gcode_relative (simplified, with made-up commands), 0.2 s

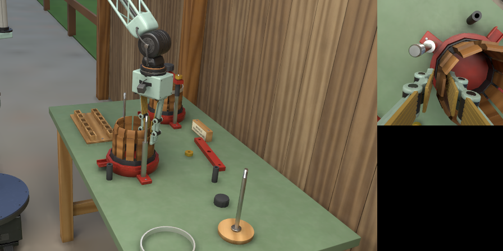R 966 218 145, 1 0 -100, -99 -13 -1, 25. Base. Camera 1955 -820 832, -57 72 -40, 76 65 9

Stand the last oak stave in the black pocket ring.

G91 G1 X-0.5 Y-0.1 Z-0.3 A0.0 B0.0 C0.0 S25.0
